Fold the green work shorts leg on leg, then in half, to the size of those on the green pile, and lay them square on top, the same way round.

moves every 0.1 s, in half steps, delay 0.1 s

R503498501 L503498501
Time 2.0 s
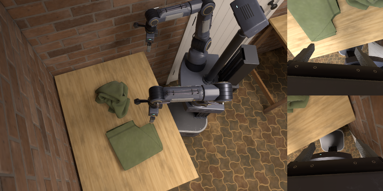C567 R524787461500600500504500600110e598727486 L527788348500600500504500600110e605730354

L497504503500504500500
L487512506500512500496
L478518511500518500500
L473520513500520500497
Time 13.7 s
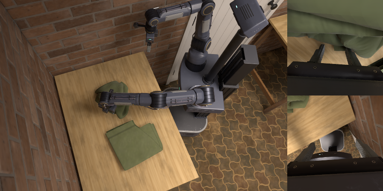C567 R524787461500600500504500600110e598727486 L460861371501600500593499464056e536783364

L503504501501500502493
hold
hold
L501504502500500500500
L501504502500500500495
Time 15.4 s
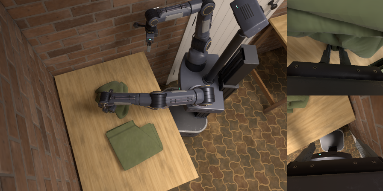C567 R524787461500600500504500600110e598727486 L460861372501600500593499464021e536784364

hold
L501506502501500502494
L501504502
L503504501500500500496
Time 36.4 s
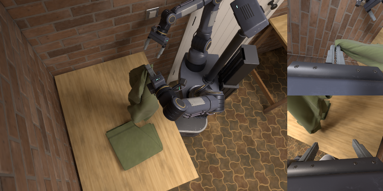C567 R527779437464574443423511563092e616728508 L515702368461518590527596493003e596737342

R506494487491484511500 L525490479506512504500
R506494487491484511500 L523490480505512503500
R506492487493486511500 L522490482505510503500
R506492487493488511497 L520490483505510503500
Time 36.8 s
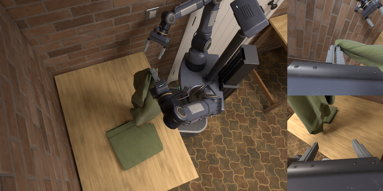C567 R528778433465566434415507552092e616728509 L520700363469513594524597494003e592740340

R506494487493488511500 L520490483505510503500
R505494490495488510500 L518492484503508503500
R505494490495488510500 L518492486503508503500
R506494492494490508496 L517492488505508503500
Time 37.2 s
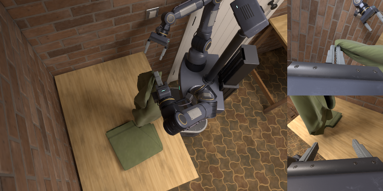C567 R528777430467561428410503544090e616728509 L523699359474511596522597495003e587743338

R506496492496492508500 L515494489505506503500
R506496494496492506500 L514494491503504503500
R506498498497494503500
R503498501
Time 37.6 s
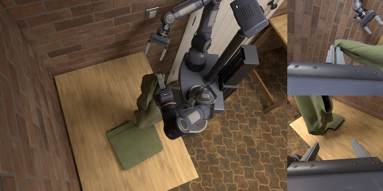C567 R529776429469557424408500538088e616728509 L526698356478508597520598496003e585744337

L503498501
hold
hold
L503496503
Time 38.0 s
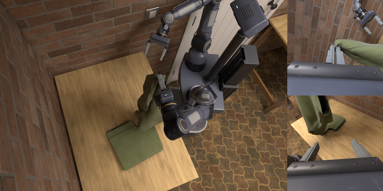C567 R529776428469557424408500538088e616728509 L526698356478508597520598496003e585744337

R503498503
R506498504
hold
hold
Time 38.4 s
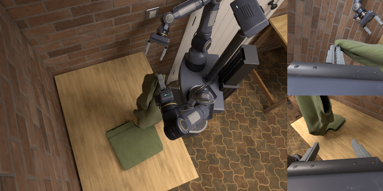C567 R529776429469557424408500538088e616728509 L526698356478508597520598496003e585744337

hold
hold
hold
hold
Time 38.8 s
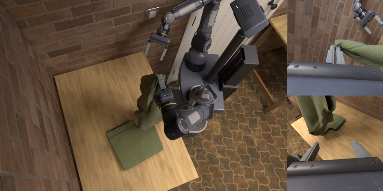C567 R529776429469557424408500538088e616728509 L526698356478508597520598496003e585744337

hold
hold
hold
hold
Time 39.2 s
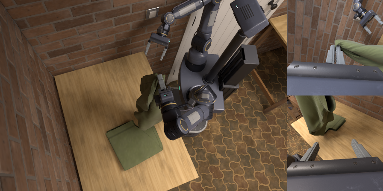C567 R529776429469557424408500538088e616728509 L526698356478508597520598496003e585744337

hold
hold
hold
hold
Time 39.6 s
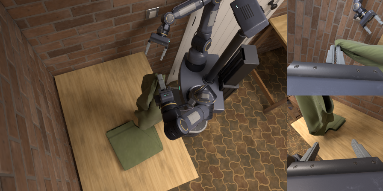C567 R529776429469557424408500538088e616728509 L526698356478508597520598496003e585744337

hold
hold
hold
hold
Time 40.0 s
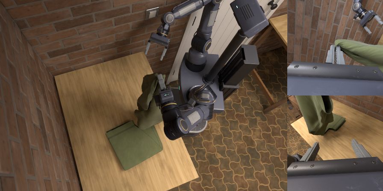C567 R529776429469557424408500538088e616728509 L526698356478508597520598496003e585744337

hold
hold
hold
hold
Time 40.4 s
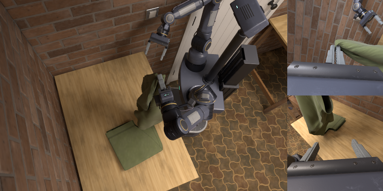C567 R529776429469557424408500538088e616728509 L526698356478508597520598496003e585744337

hold
hold
hold
hold
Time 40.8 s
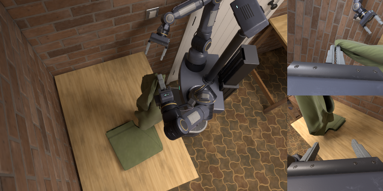C567 R529776429469557424408500538088e616728509 L526698356478508597520598496003e585744337

hold
hold
hold
hold
